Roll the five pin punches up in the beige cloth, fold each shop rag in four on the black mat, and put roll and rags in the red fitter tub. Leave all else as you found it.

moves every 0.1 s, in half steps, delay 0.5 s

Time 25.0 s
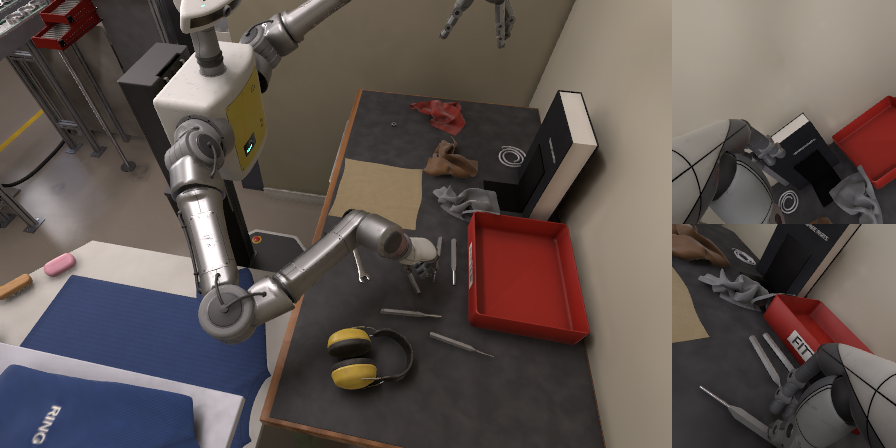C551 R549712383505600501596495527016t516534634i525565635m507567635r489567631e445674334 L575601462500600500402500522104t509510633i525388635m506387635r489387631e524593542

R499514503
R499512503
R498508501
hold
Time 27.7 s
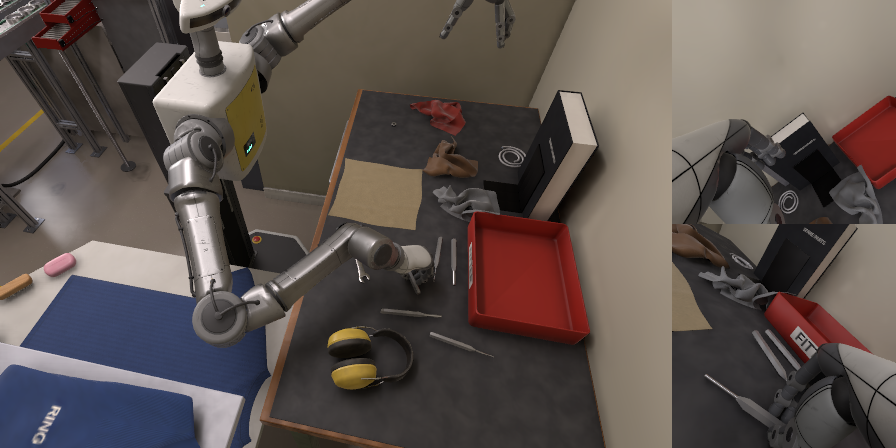C551 R549718383512599503596488527006t516536634i525558635m507558636r489556632e440679334 L575601462500600500402500522104t509510633i525388635m506387635r489387631e524593542

R499492503498500505500t500500501i500501500m499500500r500500499
R499488503499502507500t500499500m500501500r500501500
R499482503497502508500r500502501
R499476503496500511500t500498499i500502500m501502500r500503501
R497476503498500510500t499496500i500508500m500508500r500508500
R499480503499500507500t499493500i500511500m500511500r500514500
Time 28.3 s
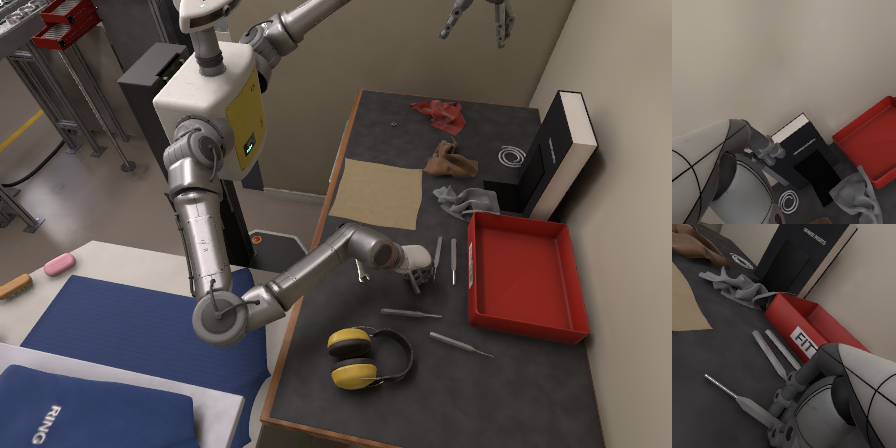C551 R549718383510599503596489527005t516536634i525557635m507557636r489555632e442678334 L575601462500600500402500522104t509510633i525388635m507387635r489387631e524593542

R499486503498500505500t499493500i500511500m499511499r500510499
Rt499496500r500509499
Rt500499500
Rt500502500m500501500
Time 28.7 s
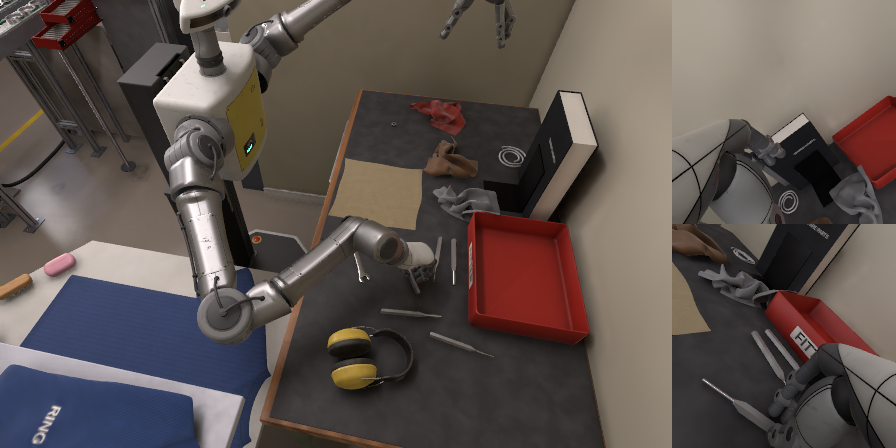C551 R549714383504600501596496526008t516534634i525559635m507559636r489557632e445674334 L575601462500600500402500522104t509510633i525388635m507387635r489387631e524593542

hold
hold
Rt499497501i499506502m500496498r500499500
Rt497485502i497519503m499483485r500487492
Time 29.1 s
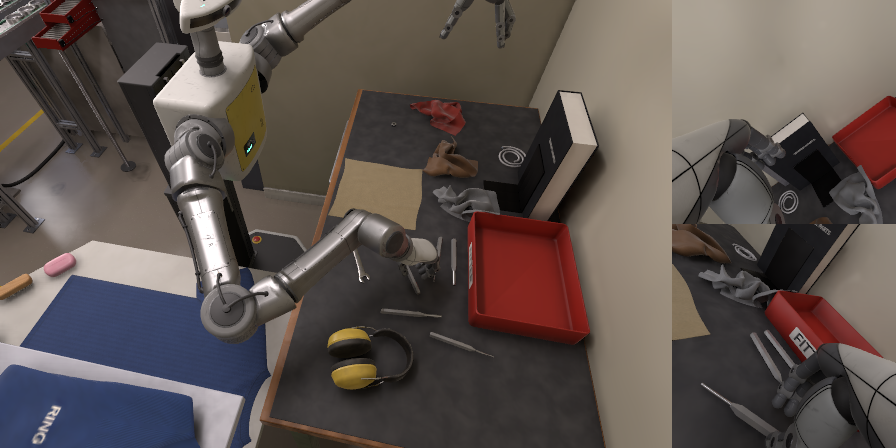C551 R549712383500600500597500526027t515527634i525571635m506571635r489571631e447673334 L575601462500600500402500522104t509510633i525388635m506387635r489387631e524593542

Rt495473501i496528501m499478467r500473474
Rt495469499i493532498m500480456r500472451
Rt496474497i494524496m501493463r501484453
Rm501498481
Rm501499493r501502487
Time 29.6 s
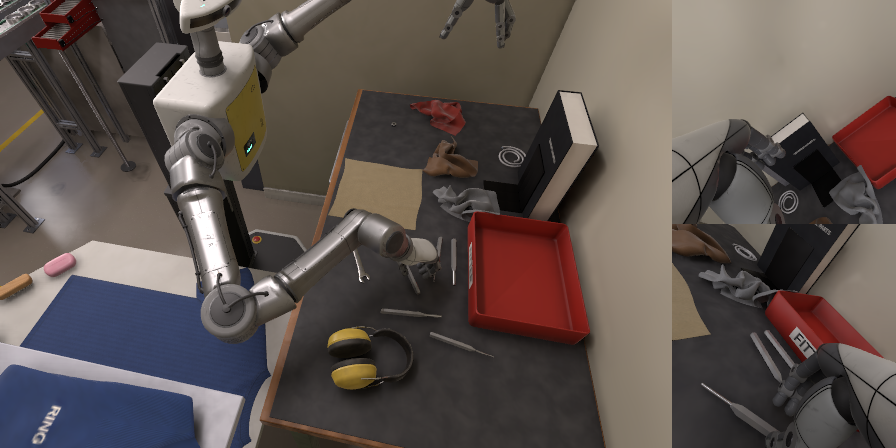C551 R549712383500600500597500526030t514525635i524578638m506565631r489569630e447673334 L575601462500600500402500522104t509510633i525388635m507387635r489387631e524593542

Rm500500496r500501495
Rt500503500i499498500r500501497
Rt501507500i499495501
Rt502510500i500492501
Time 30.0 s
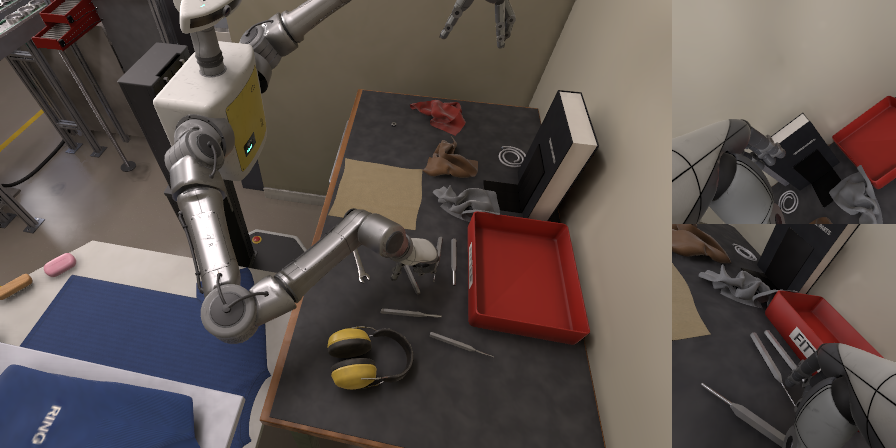C551 R549712383500600500597500526071t509492634i517612634m506547584r489542577e447673334 L575601462500600500402500522104t509510633i525388635m506387635r489387631e524593542

Rt501510500i500490501
Rt501510500i500489500
Rt502510497i500490499
Rt502511493i500490495
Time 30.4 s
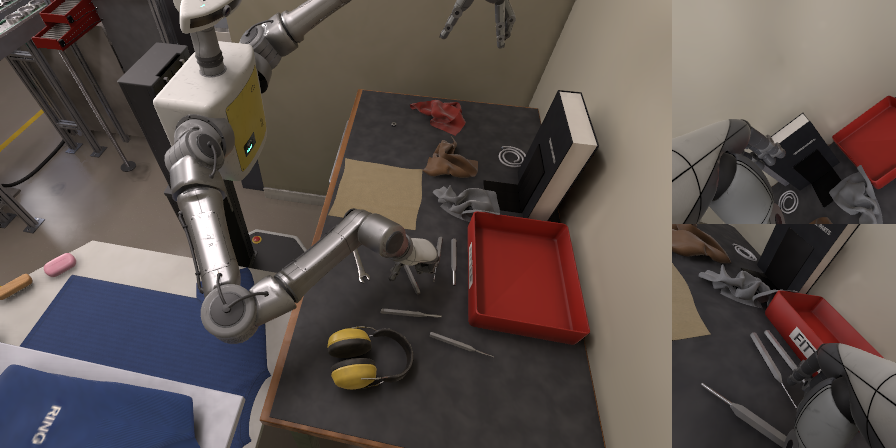C551 R549712383500600500597500526068t509494634i516610635m506547580r489543572e447673334 L575601462500600500402500522104t509510633i525388635m506387635r489387631e524593542

Rt503511490i500490492
Rt502510491i500490489
Rt502510495i500490493
Rt502509498i501490496
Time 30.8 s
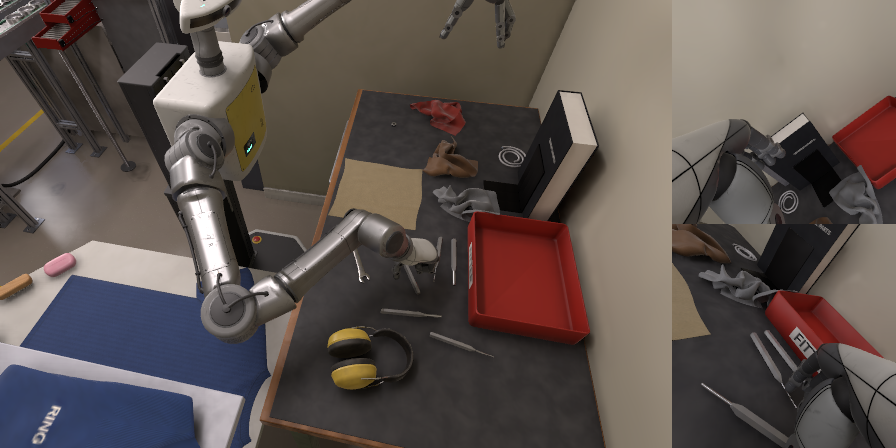C551 R549712383500600500597500526049t511507633i516597635m506547580r489543572e447673334 L575601462500600500402500522104t509510633i525388635m506387635r489387631e524593542

Ri501490499
Ri501495500
Rt500502500i500495500
Rt500503500i500497500
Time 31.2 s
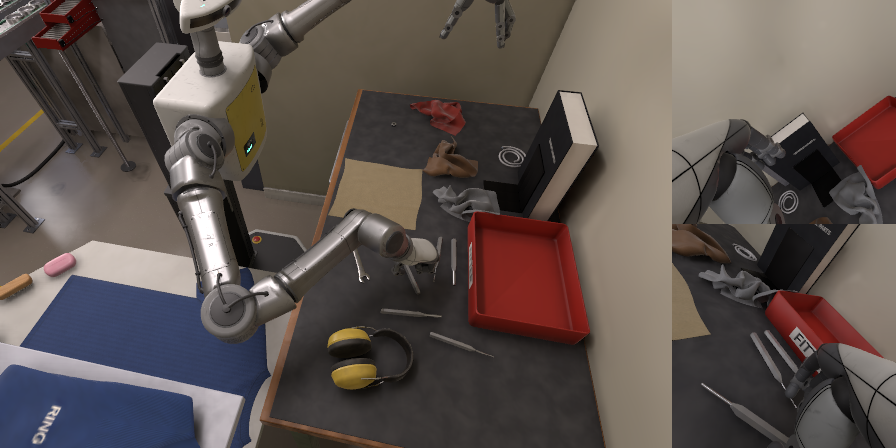C551 R549712383500600500597500526029t515520623i516583624m506547580r489543572e447673334 L575601462500600500402500522104t509510633i525388635m506387635r489387631e524593542

Rt499497500i500496500
Rt500501499i501493498m500500498r500500498
Rt500503500i500499500m501500500r500501500
Rt500505499i500498499r500500499
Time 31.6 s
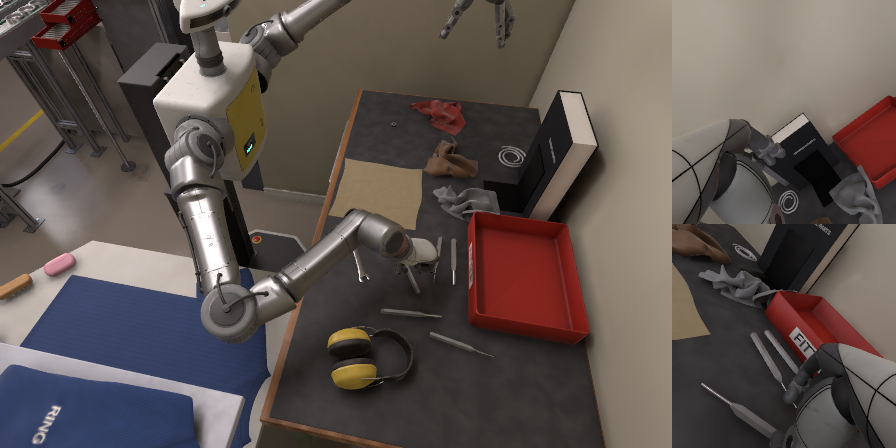C551 R549712383500600500597500526018t516526622i517575624m506547580r489543572e447673334 L575601462500600500402500522104t509510633i525388635m507387635r489387631e524593542

Rt500500501i500503501m500500502r500500501
Rt500500501i500501500
Rt500500501
hold
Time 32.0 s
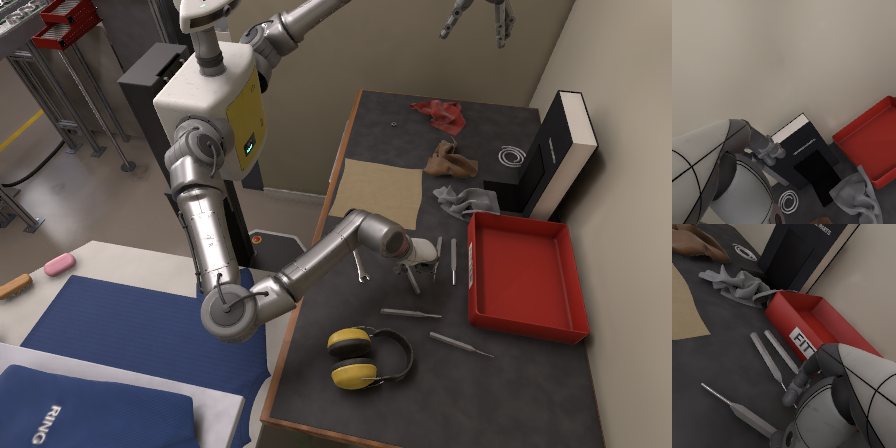C551 R549712383500600500597500526015t516527622i518569623m507547579r489543570e447673334 L575601462500600500402500522104t509510633i525388635m507387635r489387631e524593542

hold
R499504503
R499510503
R499518503
R499522503
R498524501
R498524501
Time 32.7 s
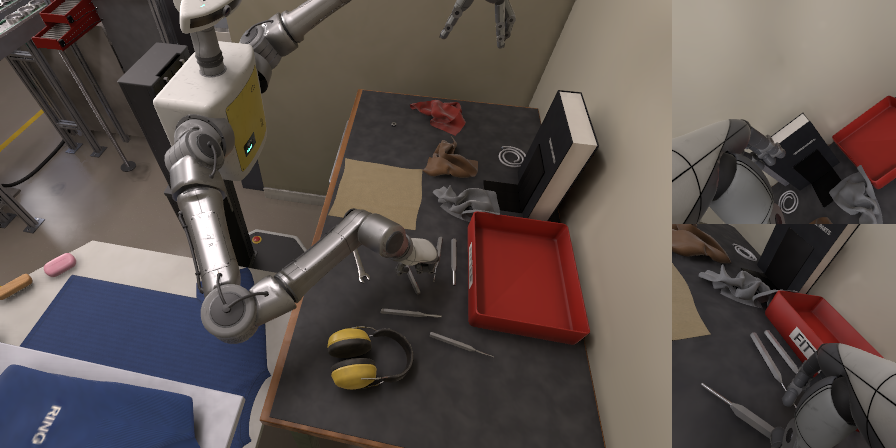C551 R549713383500600500597500526013t516529623i518571623m507547581r489543571e447673334 L575601462500600500402500522104t509510633i525388635m506387635r489387631e524593542

R499520503
R497514503
R497506503
hold
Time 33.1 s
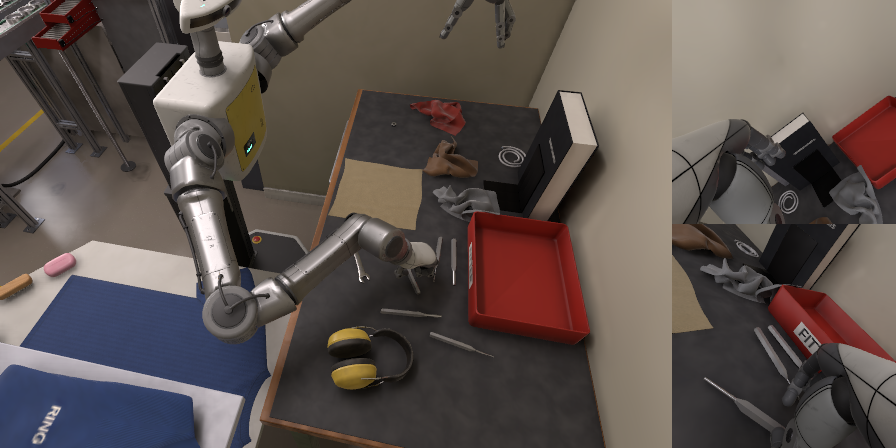C551 R549718383500600500597500526013t516529623i518571623m507547581r489543571e446676335 L575601462500600500402500522104t509510633i525388635m506387635r489387631e524593542

hold
hold
hold
R499498503
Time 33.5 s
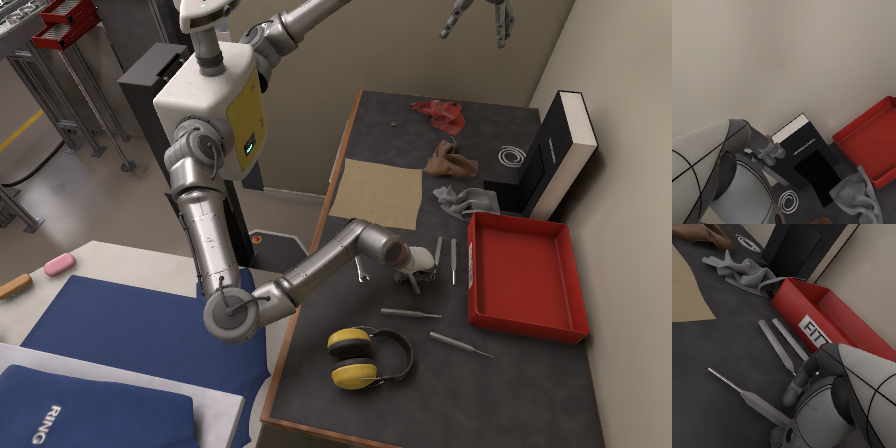C551 R549721383500600500597500526013t516529623i518571623m507547581r489543571e446678335 L575601462500600500402500522104t509510633i525388635m507387635r489387631e524593542

R499500503
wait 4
Rt501504499i500497500
Rt501506500i500496501
hold
Rt501505500i501495500
Rt501505500i501494500
Rt501506500i501494500
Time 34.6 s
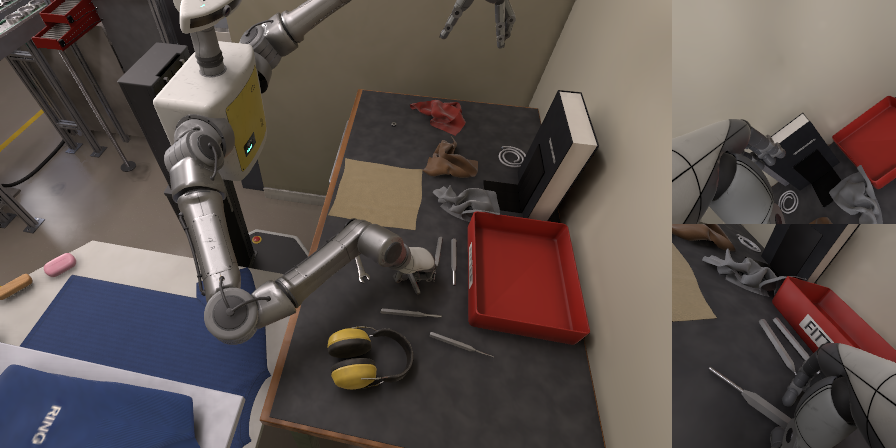C551 R549721383500600500597500526013t516530623i518571623m507547581r489543571e446678335 L575601462500600500402500522104t509510633i525388635m506387635r489387631e524593542

Rt501505500i500495500
Rt500502499i500498499
Rt500504498i500495497m500500498r500500499
Rt500505498i501495497m500500497r500500497
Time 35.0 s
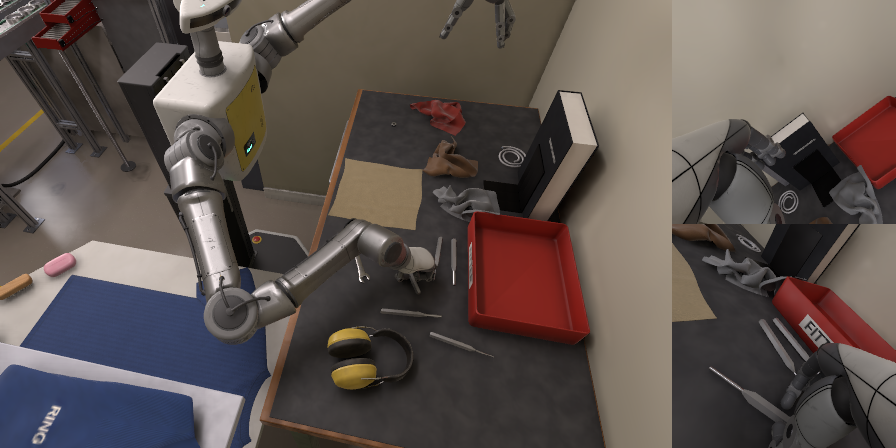C551 R549721383500600500597500526003t517536622i519565624m507547580r489543571e446678335 L575601462500600500402500522104t509510633i525388635m506387635r489387631e524593542

Rt500506498i501494497m500500496
Rt500506498i501495498m500500496r500500497
Rt500505498r500500497
Rt500505498m500500497
hold
Rt500505499m500501498r500501498
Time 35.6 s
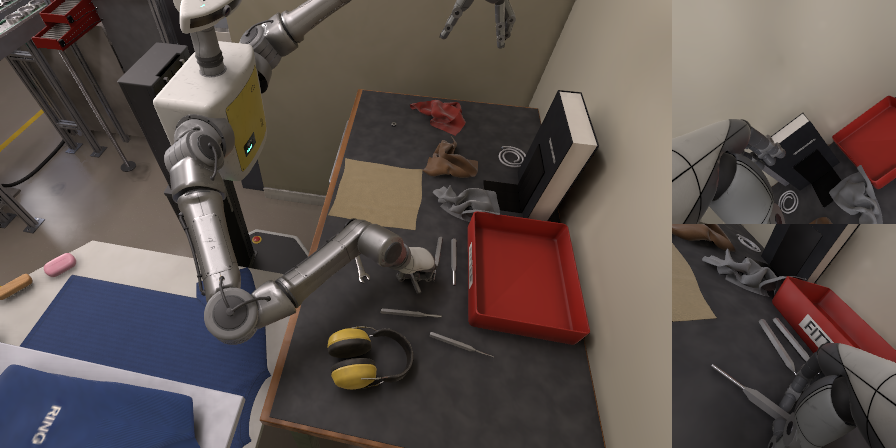C551 R549721383500600500597500526000t518539622i519563623m507547577r489543569e446678335 L575601462500600500402500522104t509510633i525388635m507387635r489387631e524593542

hold
R499496503
R499494503
R499490503
R496486502
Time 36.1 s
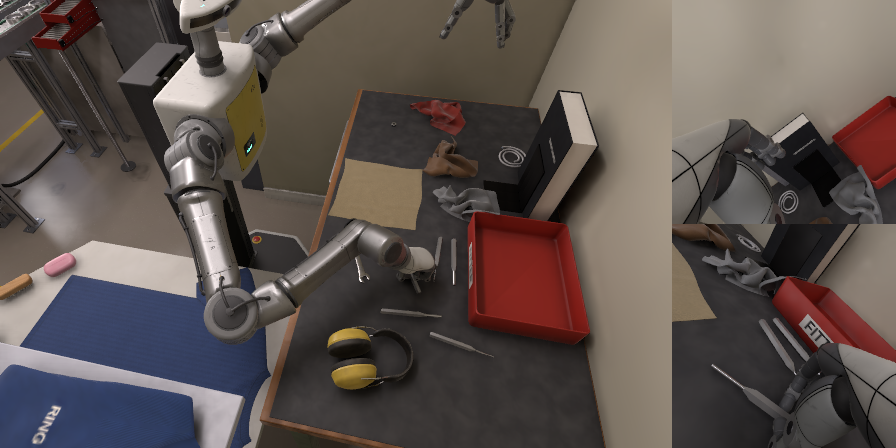C551 R549721383500600500597500526000t518539622i519563623m507547573r489544566e446678335 L575601462500600500402500522104t509510633i525388635m506387635r489387631e524593542

R496482502t500506498i501494498m500500499r500501499
R499482503t500507497m500500498r500501498
R499482503501498502500t500508497i501493497m500500497
R499482503t500509497i501492497r500501498
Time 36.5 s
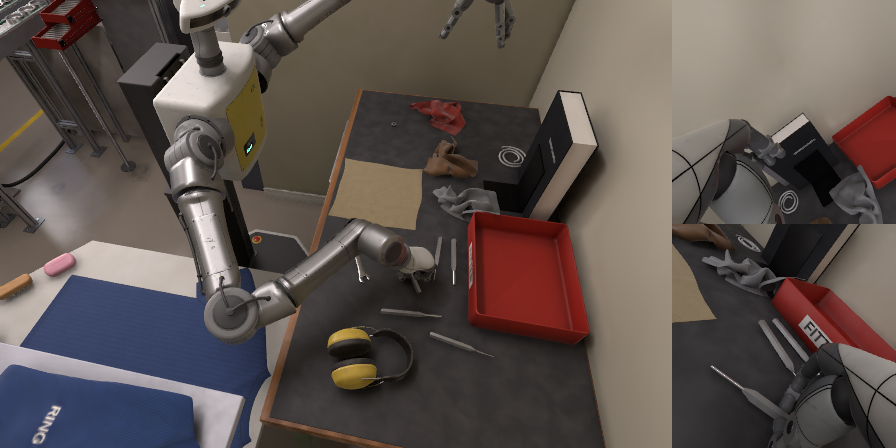C551 R549721383500600500597500526000t518540623i519562623m507548573r489544565e446678335 L575601462500600500402500522104t509510633i525388635m506387635r489387631e524593542

R499480503t500509497m500501497r500501498
R499480503t500509497
R498484501t500509496
R498488501t500509496r500500499
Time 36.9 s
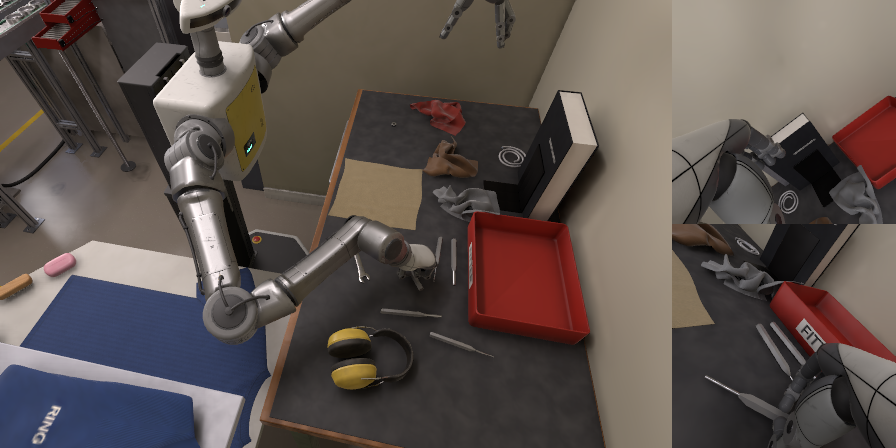C551 R549718383500600500596500527000t518540623i519562624m507548571r489545563e446676335 L575601462500600500402500522104t509510633i525388635m507387635r489387631e524593542

R499490503t500509496
Rt500509496
Rt500509496
R497498503t500509496
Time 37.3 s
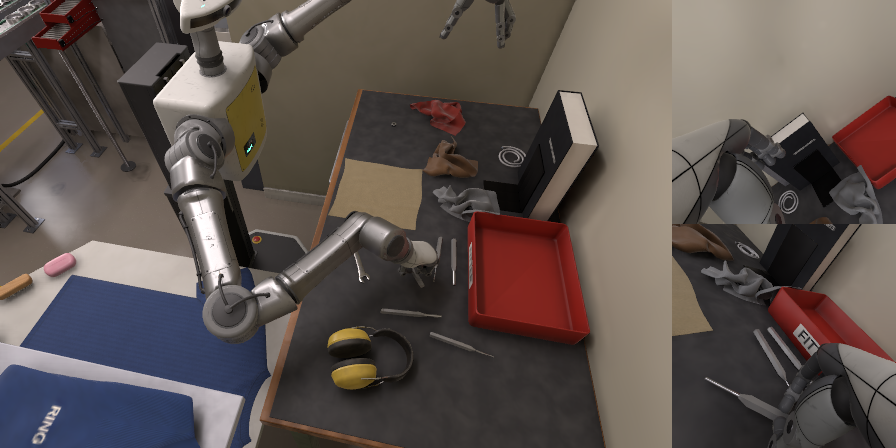C551 R549714383500600501596500527000t518540623i519561624m507549568r489546561e447674334 L575601462500600500402500522104t509510633i525388635m506387635r489387631e524593542

Rt500509496
R498494501t500509496
R498486501t500509496
R498476505t500509496
R497470512t500509496
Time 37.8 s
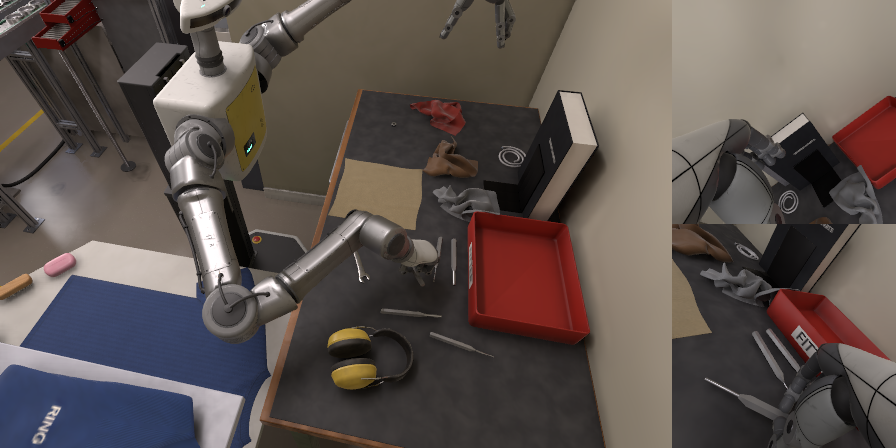C551 R549714383499600501596500527000t518540623i519561624m507549568r489546560e447674334 L575601462500600500402500522104t509510633i525388635m506387635r489387631e524593542

R496472524498504501500t500509496
R492480541498508501500t500509496
R494488553500510500500t500509496
R493494556500510500500t500509496
R491498557500510500500t500509496
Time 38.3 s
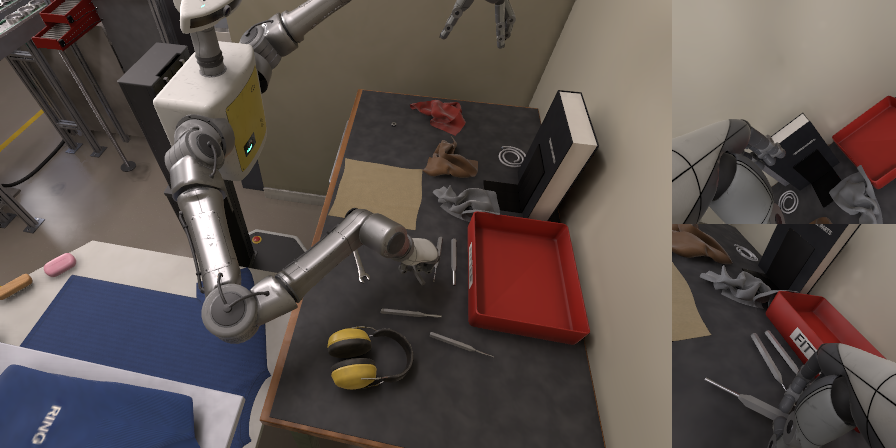C551 R549710383500600501596500527000t518540623i519561624m507549568r489546560e448672334 L575601462500600500402500522104t509510633i525388635m506387635r489387631e524593542

R491498557500510500500t500509496
R491498557500508500500t500509496
R491498557500508500500t500509496
R492498554500510500500t500509496
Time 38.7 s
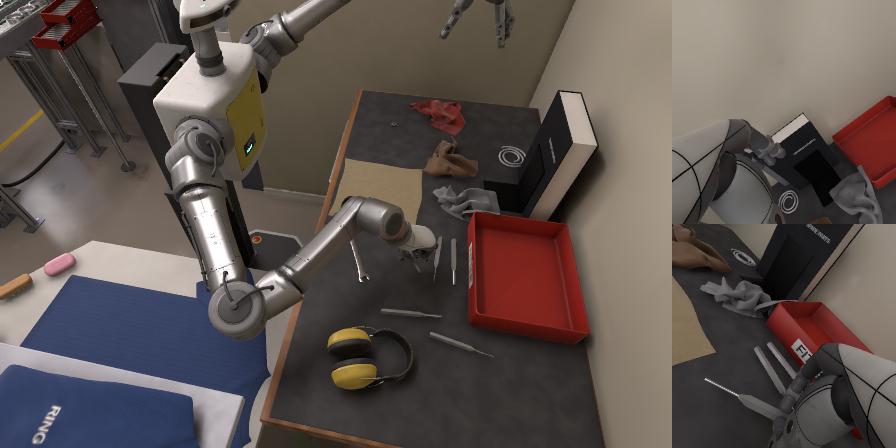C551 R548707392499600500598501521000t518540623i519561624m507549568r489546560e453674337 L575601462500600500402500522104t509510633i525388635m507387635r489387631e524593542

R492498554498510501500t500509496
R491496557498510501500t500509496
R491496557500510500500t500509496
R491498557500510500500t500509496
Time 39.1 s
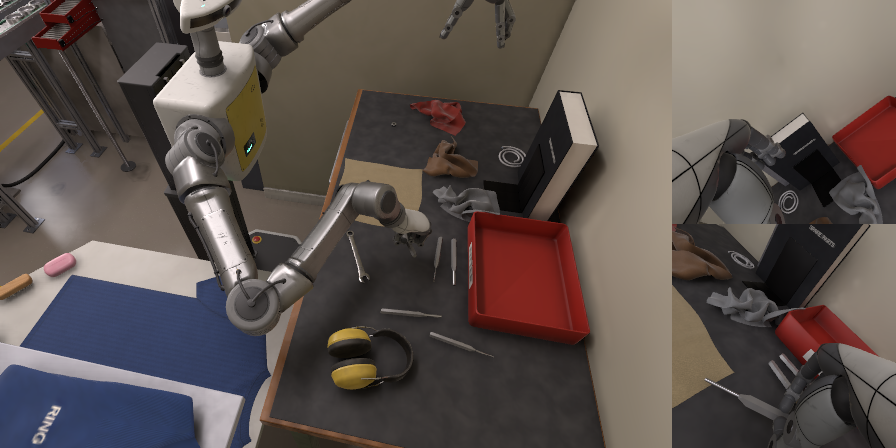C551 R546707404500600500599500514000t518540623i519561624m507549568r489546560e459678341 L575601462500600500402500522104t509510633i525388635m507387635r489387631e524593542

R491498557500508500500t500509496
R492498554500508500500t500509496
R492498554500510500500t500509496
R493498556498510501500t500509496
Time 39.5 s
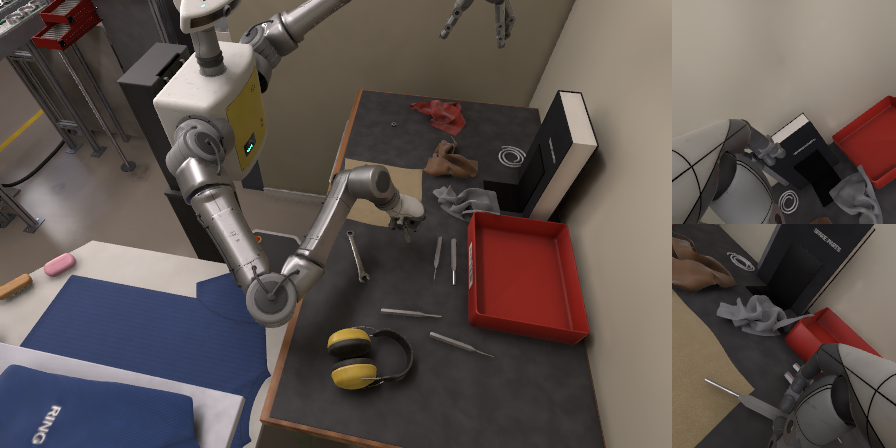C551 R545707415499600500600501506000t518540623i519561624m507549568r489546560e467682347 L575601462500600500402500522104t509510633i525388635m507387635r489387631e524593542

R491498557498510501500t500509496
R490498555500510500500t499509496e538506544
R490498555500508500500t499509496e538502544
R492498554500508500500t499509496e538498544
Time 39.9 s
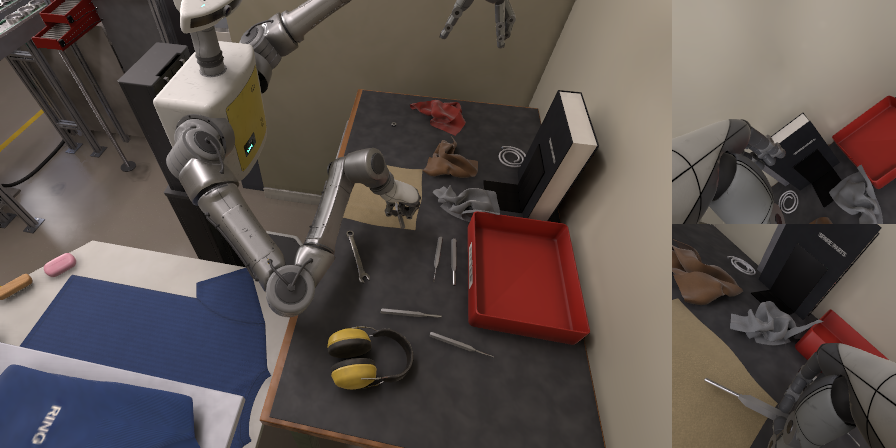C551 R543707427499600500600501499000t518540623i519561624m507549568r489546560e476685356 L575601462500600500402500522104t509510633i525388635m506387635r489387631e524593542

R492496554500510500500t499509496e540484539
R492500554500512500500t499509496e541472536
R491506552500512500500t499509496e538470535
R492518545500508500500t499509496e529476529
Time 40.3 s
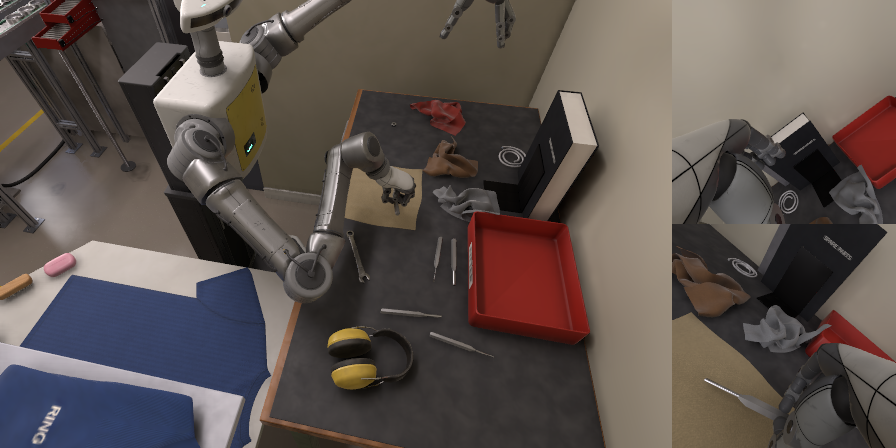C551 R542707439499600500600501491000t518540623i519561624m507549568r489546560e484687365 L575601462500600500402500522104t509510633i525388635m506387635r489387631e524593542

R493532532t499509496e517480512
R494540516t499509496e504494505
R497538503500500500500t499509496e496510500
R498530501t499509496e493514499
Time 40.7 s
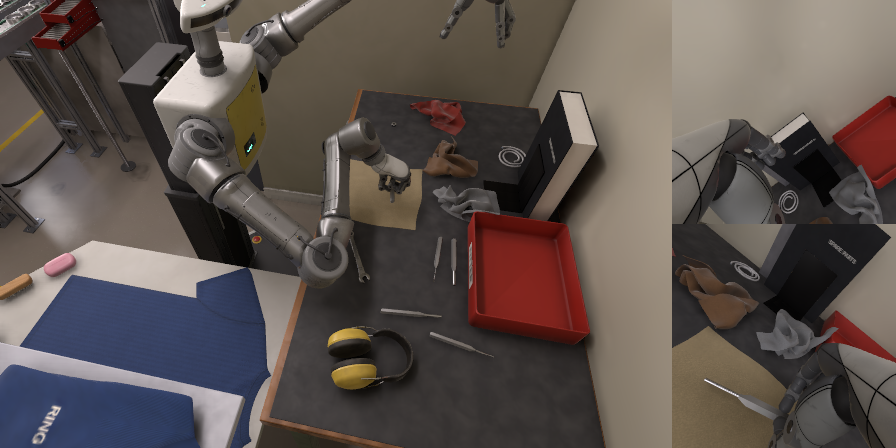C551 R540708452499600500598501482000t518540623i519561624m507549568r489546560e493682374 L575601462500600500402500522104t509510633i525388635m506387635r489387631e524593542

R496522502t499509496e495512498
R496512502t499509496e495510498
R497504499t499509496e497504497
Rt499509496e499498498
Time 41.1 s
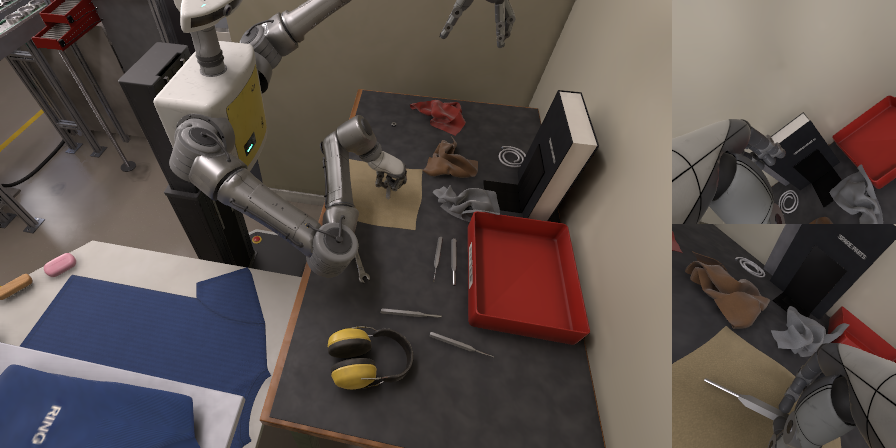C551 R540715456499600500598501480000t518540623i519561624m507549568r489546560e495681376 L575601462500600500402500522104t509510633i525388635m506387635r489387631e524593542

Rt499509496
R498498501t499509496
Rt499509496
Rt499509496
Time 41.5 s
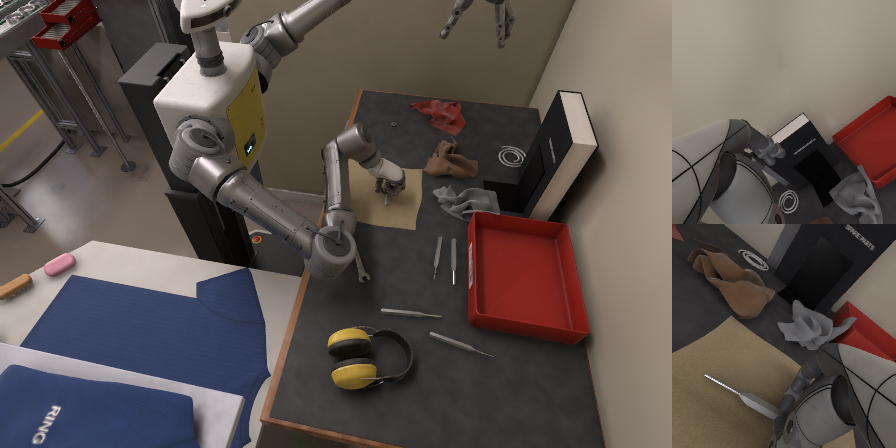C551 R540720456499600500598501480000t518540623i519561624m507549568r489546560e494683376 L575601462500600500402500522104t509510633i525388635m507387635r489387631e524593542

R497500499t499509496
Rt499509496
Rt499509497
Rt499509497
Rt499509497
Rt499507497i501494497
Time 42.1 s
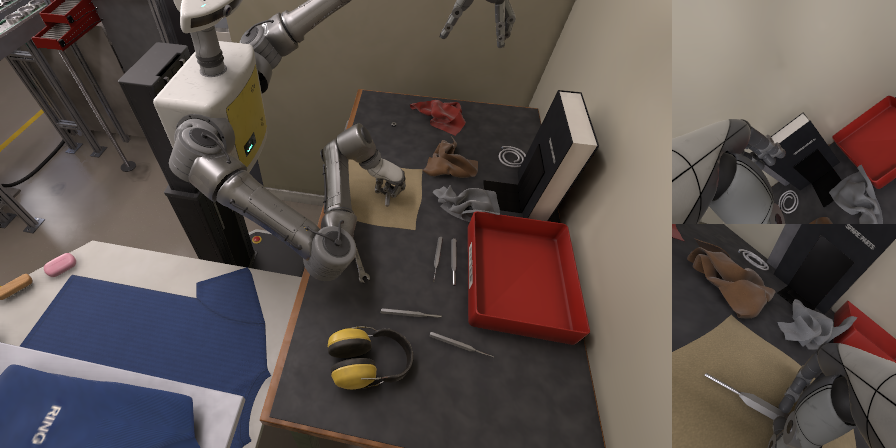C551 R540720456499600500598501480000t518540623i519561624m507549568r489546560e494683376 L575601462500600500402500522104t509510633i525388635m506387635r489387631e524593542

Rt500502499i501498499
Rt500499500i500501500
hold
Rt500499500
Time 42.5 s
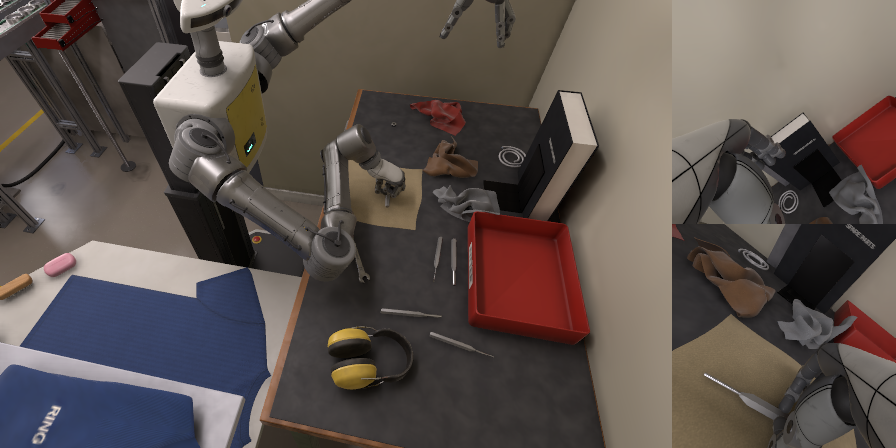C551 R540720456499600500598501480000t518540623i519561624m507549568r489546560e494683376 L575601462500600500402500522104t509510633i525388635m506387635r489387631e524593542

Rt500499500i500501500
Rt499497500i499503500
Rt499494500i499506500m500499505r500498505
Rt499492499i499509499m500499506r500497507
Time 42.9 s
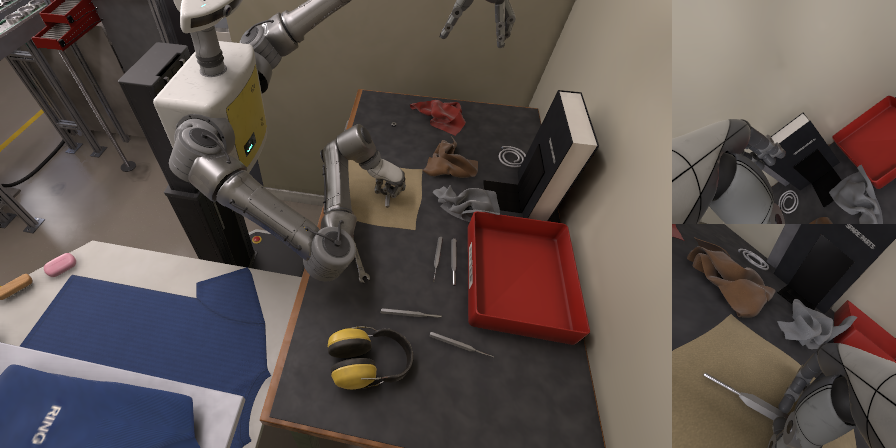C551 R540720456499600500598501480000t518539623i519562624m507549568r489546560e494683376 L575601462500600500402500522104t509510633i525388635m506387635r489387631e524593542

Rm500500506r500498508
Rm500500506r500499506
Ri500501500m500500506r500500504
Rm500499505
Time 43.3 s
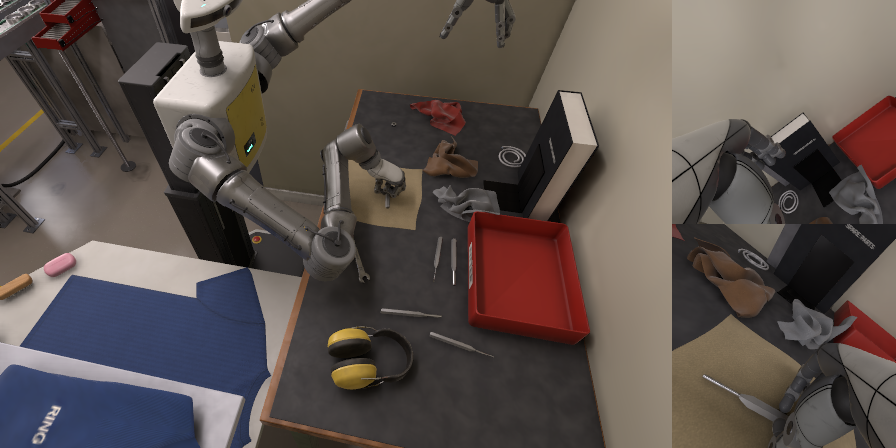C551 R540720456499600500598501480003t517537623i518564624m507549568r489546560e494683376 L575601462500600500402500522104t509510633i525388635m507387635r489387631e524593542

hold
Rr500500501
hold
hold
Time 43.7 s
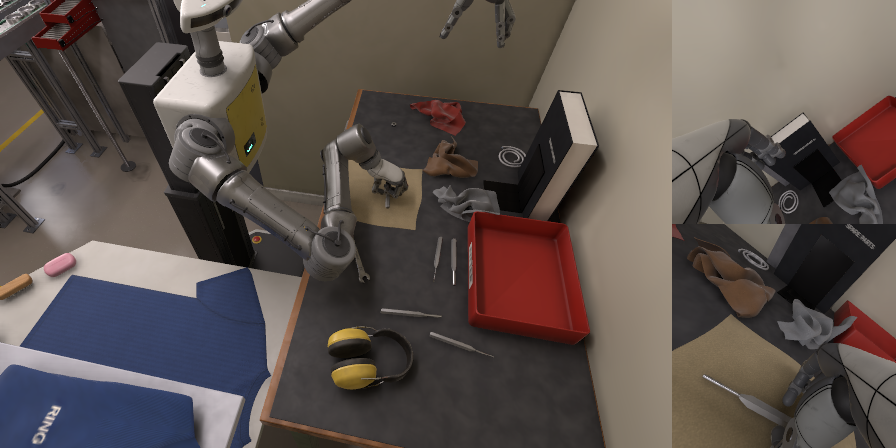C551 R540720456499600500598501480014t516530622i518572623m507548576r489543569e494683376 L575601462500600500402500522104t509510633i525388635m506387635r489387631e524593542

R498486501
R498472501
R499456498
R503446492e513450490
R516452468500502500500e505430467
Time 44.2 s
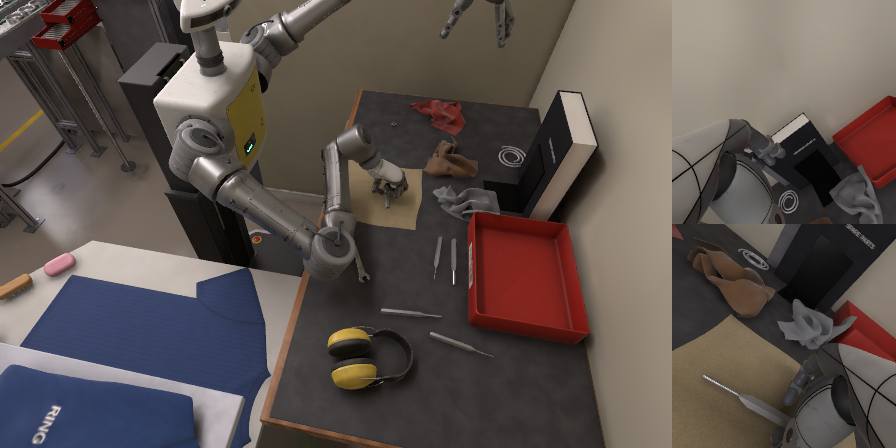C551 R540720456499600500598501480013t516530622i518572623m507547580r489543571e494683376 L575601462500600500402500522104t509510633i525388635m506387635r489387631e524593542

R531464442500504500500e486444451
R537478426500504500500e471472447
R539488421500504500500e466484450
R540494420500504500500e468482453
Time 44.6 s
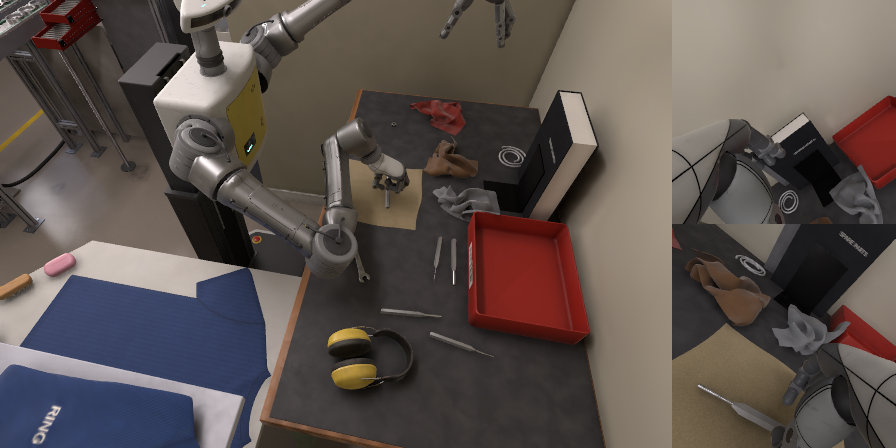C551 R540712455499600500598501480013t516530622i518572623m507547580r489543571e496677375 L575601462500600500402500522104t509510633i525388635m506387635r489387631e524593542

R541494422500506500500
R540494424
R540492424501504497500e467502467
R539494423499504498500e473504475
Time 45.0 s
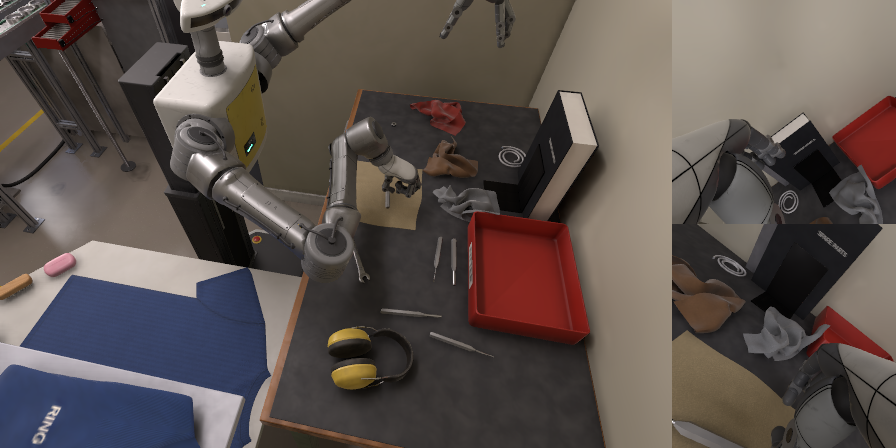C551 R548707441499600500597501478013t516530622i518572623m507547580r489543571e491668364 L575601462500600500402500522104t509510633i525388635m506387635r489387631e524593542

R539496423499504498500
R539498423499506498500
R538504425499506498500
R531518442
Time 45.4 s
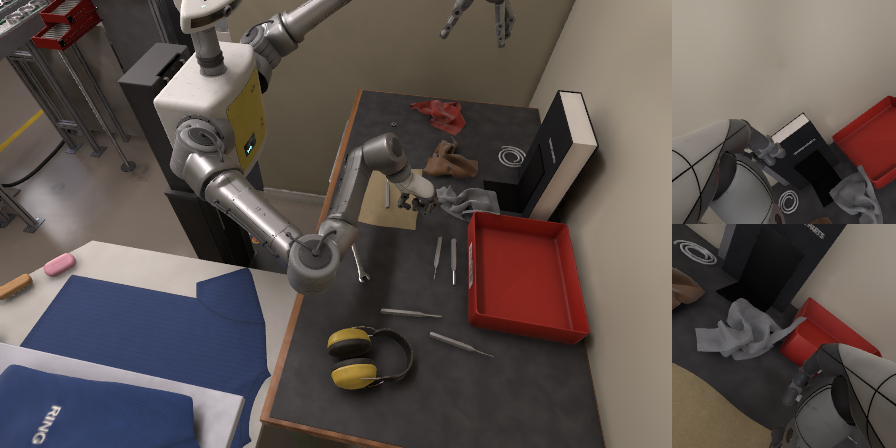C551 R557706424499600500597501475013t516530622i518572623m507547580r489543571e484666356 L575601462500600500402500522104t509510633i525388635m506387635r489387631e524593542

R520532462
R512534479
R507528490
R501514497
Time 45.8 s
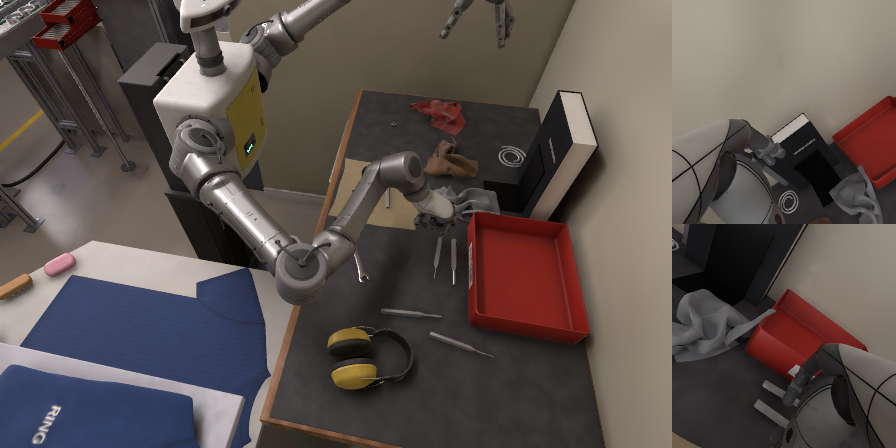C551 R567707405499600500596501471013t516530622i518572623m507547580r489543571e479665351 L575601462500600500402500522104t509510633i525388635m506387635r489387631e524593542

hold
hold
hold
hold
